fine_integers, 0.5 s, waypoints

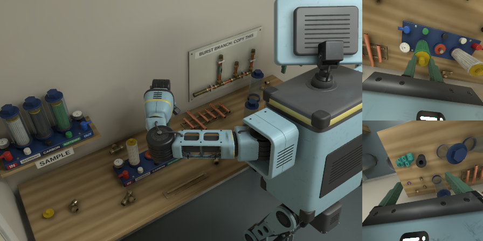R 402 -331 271, 0 1 -100, 0 100 1, 110. L 473 372 182, 0 1 -100, 0 100 1, 30. Base. Camera -504 876 1190, 64 -39 -67, -54 -84 -2
40182,-33131,27075,-39,-31399,-125,11000,47298,37230,18219,28,31393,184,3010,0,0,0

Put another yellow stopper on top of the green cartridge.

40217,-33118,26957,-40,-31381,-124,11000,46891,35001,21547,30,31463,106,5213,-3,-5,1
